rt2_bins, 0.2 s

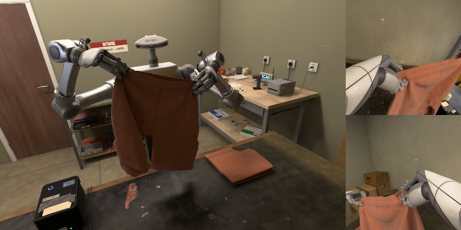R 631 -270 636, 9 76 -65, 90 21 38, 0, tips 19 53 131, 26 63 137, 7 59 136, -12 52 132. L 619 19 511, 6 -83 -56, -99 3 -14, 0, tips 19 -52 131, 27 -64 137, 6 -59 135, -11 -53 131. Base. Camera 1349 -341 768, -86 30 -42, 36 93 -8

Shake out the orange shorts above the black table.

0 139 119 120 126 128 106 255 128 128 128 128 128 128 128 128 128 128 128 128 141 127 137 136 119 144 255 128 128 128 128 128 128 128 128 128 128 128 128 128 128 128
